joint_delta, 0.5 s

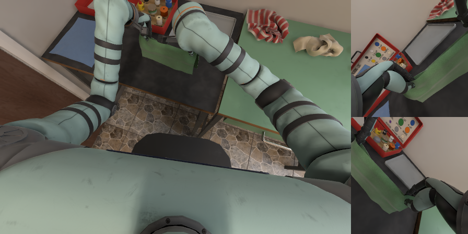R joints 59 13 -46 102 74 -147 133, 485 8 141, -1 0 -100, 98 -21 -1, 1, tips 11 39 101, 19 48 106, 4 55 105. L joints 38 14 -2 109 60 -125 51, 535 184 142, -1 0 -100, -98 21 1, 0, tips 11 -39 102, 18 -46 106, 3 -54 104. Torso joints 252. Base. Head 8 66. Camera 109 8 548, 29 6 -95, 14 -99 -2

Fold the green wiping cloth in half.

R497503502506502497502499t506522487i497477488m500489496 L501498498503499496504500t506474485i498524487m500508497 B528634499
